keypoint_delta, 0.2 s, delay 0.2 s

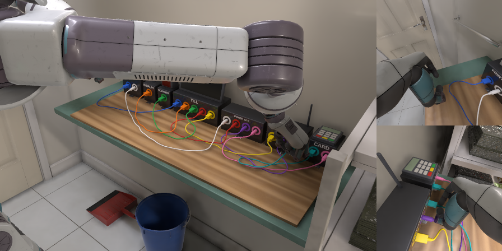R 342 681 969, 4 93 37, 71 23 -66, 0, tips 24 44 133, 27 72 135, 9 54 93. L -411 581 1368, 14 96 24, 84 2 -55, 15, tips 24 -33 133, 26 -83 135, 9 -54 93. Base. Camera 730, 0 51 86, 100 0 0

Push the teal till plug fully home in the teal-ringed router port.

R504500505496499503503501497t500502500i500496500m499500500 L500500500504500498496500503t500500500i500500500m500500500
